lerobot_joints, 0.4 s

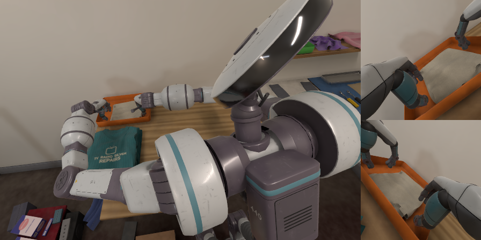R joints 95 5 -86 76 19 -67 74, 856 232 832, 25 3 -97, 96 15 25, 48, tips 22 23 153, 30 92 154, 6 92 155. L joints 70 48 -35 70 73 -45 -21, 909 462 833, 22 -8 -97, -91 34 -23, 48, tips 21 -24 153, 30 -92 155, 6 -92 154. Torso joints 435. Base. Camera -140 251 1660, 68 -19 -71, -33 -94 -6
{"right_j1.pos": 95.4, "right_j2.pos": 5.0, "right_j3.pos": -85.8, "right_j4.pos": 76.1, "right_j5.pos": 19.2, "right_j6.pos": -66.7, "right_j7.pos": 73.8, "right_grip.pos": 41, "right_thumb_x.pos": 21.5, "right_thumb_y.pos": 23.4, "right_thumb_z.pos": 152.8, "right_index_x.pos": 29.9, "right_index_y.pos": 91.8, "right_index_z.pos": 154.3, "right_middle_x.pos": 5.6, "right_middle_y.pos": 92.5, "right_middle_z.pos": 154.6, "left_j1.pos": 70.4, "left_j2.pos": 48.5, "left_j3.pos": -34.9, "left_j4.pos": 70.3, "left_j5.pos": 73.3, "left_j6.pos": -45.5, "left_j7.pos": -20.8, "left_grip.pos": 40, "left_thumb_x.pos": 21.5, "left_thumb_y.pos": -23.8, "left_thumb_z.pos": 153.2, "left_index_x.pos": 29.9, "left_index_y.pos": -92.5, "left_index_z.pos": 154.6, "left_middle_x.pos": 5.6, "left_middle_y.pos": -92.2, "left_middle_z.pos": 154.5, "t1.pos": 434.5, "forward.pos": 0.0, "left.pos": 0.0, "turn_left.pos": 0.0}

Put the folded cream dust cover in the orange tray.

{"right_j1.pos": 97.5, "right_j2.pos": 5.4, "right_j3.pos": -84.8, "right_j4.pos": 77.5, "right_j5.pos": 23.1, "right_j6.pos": -68.9, "right_j7.pos": 71.9, "right_grip.pos": 41, "right_thumb_x.pos": 21.4, "right_thumb_y.pos": 23.5, "right_thumb_z.pos": 152.8, "right_index_x.pos": 29.8, "right_index_y.pos": 91.8, "right_index_z.pos": 154.3, "right_middle_x.pos": 5.6, "right_middle_y.pos": 92.7, "right_middle_z.pos": 154.7, "left_j1.pos": 72.6, "left_j2.pos": 49.2, "left_j3.pos": -35.0, "left_j4.pos": 70.9, "left_j5.pos": 73.7, "left_j6.pos": -49.3, "left_j7.pos": -20.8, "left_grip.pos": 40, "left_thumb_x.pos": 21.3, "left_thumb_y.pos": -23.2, "left_thumb_z.pos": 153.6, "left_index_x.pos": 29.9, "left_index_y.pos": -92.4, "left_index_z.pos": 154.7, "left_middle_x.pos": 5.6, "left_middle_y.pos": -92.9, "left_middle_z.pos": 154.5, "t1.pos": 434.5, "forward.pos": -0.2, "left.pos": 0.0, "turn_left.pos": 0.0}
